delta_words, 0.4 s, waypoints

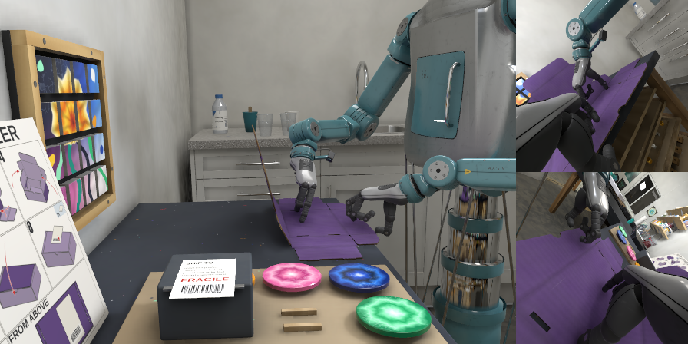R 101 306 1059, -22 98 -1, 4 0 -100, 56, tips 14 -2 124, 14 94 125, 7 43 72. L 243 323 974, -31 94 16, 83 35 -44, 30, tips 16 -16 107, 16 -78 108, 6 -43 74. Base. Camera 322, 0 18 98, 100 2 0

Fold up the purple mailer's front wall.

R down 11 away 2 tipaway 1 close 15t501505501i501496501m500500495 L left 9 down 7 near 1 tipaway 0 open 1t499500500i500500500m500500500 B500500500
